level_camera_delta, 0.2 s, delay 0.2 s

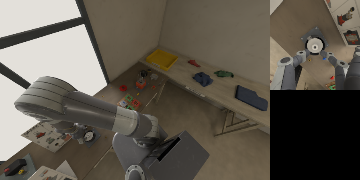R -423 843 157, 0 100 0, -22 0 98, 33, tips 0 -29 176, 30 125 157, 0 27 178, -30 123 158. Base. Camera 1785, 0 80 60, 100 0 0

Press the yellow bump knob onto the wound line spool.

R530472547502496500520t500490500i500500500m500509500r500502498 B500500500
